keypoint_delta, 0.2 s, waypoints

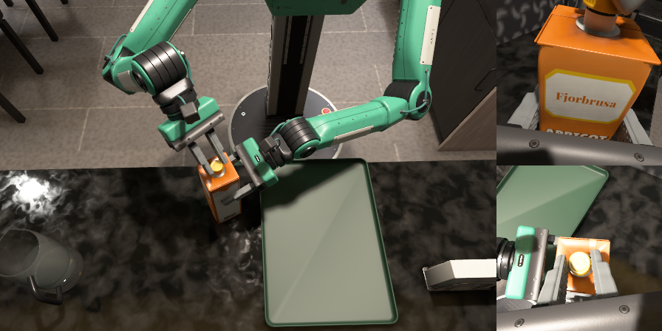R -71 615 321, 40 79 -46, -76 0 -65, 26. L -69 724 318, -85 30 -43, -45 1 89, 68. Camera 867, -1 89 46, 100 1 0

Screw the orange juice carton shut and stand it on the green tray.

R501504500480501483519500516 L500500500503500496497501506
